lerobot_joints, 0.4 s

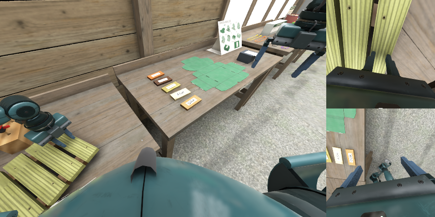R joints 121 72 -98 89 -80 111 -121, 421 -444 317, 1 1 -100, -64 -77 -1, 110. L joints 97 79 -114 114 85 -75 96, 375 375 63, 0 0 -100, 86 -51 0, 30. Torso joints 335. Base. Camera 108 -10 502, 67 -8 -73, -12 -99 0
{"right_j1.pos": 121.5, "right_j2.pos": 71.5, "right_j3.pos": -97.9, "right_j4.pos": 89.3, "right_j5.pos": -79.7, "right_j6.pos": 111.5, "right_j7.pos": -121.3, "right_grip.pos": 100, "left_j1.pos": 97.4, "left_j2.pos": 78.6, "left_j3.pos": -113.5, "left_j4.pos": 114.2, "left_j5.pos": 84.5, "left_j6.pos": -74.6, "left_j7.pos": 95.8, "left_grip.pos": 27, "t1.pos": 335.1, "forward.pos": 0.0, "left.pos": 0.0, "turn_left.pos": 0.0}

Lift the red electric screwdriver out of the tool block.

{"right_j1.pos": 121.3, "right_j2.pos": 71.6, "right_j3.pos": -97.9, "right_j4.pos": 89.5, "right_j5.pos": -79.7, "right_j6.pos": 111.3, "right_j7.pos": -121.3, "right_grip.pos": 100, "left_j1.pos": 106.4, "left_j2.pos": 81.9, "left_j3.pos": -111.1, "left_j4.pos": 112.7, "left_j5.pos": 90.2, "left_j6.pos": -84.7, "left_j7.pos": 87.5, "left_grip.pos": 64, "t1.pos": 336.5, "forward.pos": -0.1, "left.pos": 0.1, "turn_left.pos": 0.0}
